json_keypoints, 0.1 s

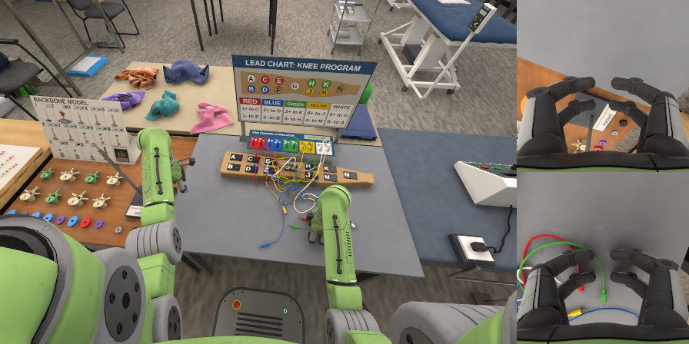R 397 -176 764, 0 0 -100, -100 9 0, 19, tips 18 -18 131, 18 17 131, -18 18 131, -18 -18 131. L 492 362 844, 0 0 -100, -92 -39 0, 20, tips 19 18 131, 18 -18 130, -18 -18 131, -18 17 131. Base. Camera 104 9 1542, 57 6 -82, 11 -99 0
{"right": {"points": [397.0, -176.6, 883.9, 416.6, -178.0, 763.8, 377.3, -174.5, 763.9], "thumb": [18.4, -18.0, 131.0], "index": [18.4, 17.5, 130.8], "middle": [-18.4, 17.7, 130.5], "ring": [-18.4, -18.4, 131.4]}, "left": {"points": [492.0, 362.5, 964.0, 473.7, 354.5, 844.1, 510.2, 369.9, 844.0], "thumb": [18.6, 17.8, 130.5], "index": [18.4, -17.8, 130.3], "middle": [-18.4, -18.1, 130.8], "ring": [-18.4, 17.2, 130.9]}, "base": [0.0, 0.0, 0.000]}

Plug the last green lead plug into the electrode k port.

{"right": {"points": [396.1, -184.5, 879.4, 415.4, -186.7, 759.3, 376.2, -183.2, 759.4], "thumb": [18.3, -17.9, 131.0], "index": [18.4, 17.4, 130.8], "middle": [-18.4, 17.5, 130.4], "ring": [-18.4, -18.3, 131.2]}, "left": {"points": [492.2, 362.5, 963.9, 474.0, 354.6, 843.9, 510.2, 369.9, 843.8], "thumb": [18.6, 17.7, 130.5], "index": [18.4, -17.6, 130.2], "middle": [-18.4, -18.2, 130.9]}, "base": [-0.2, -0.1, 0.000]}
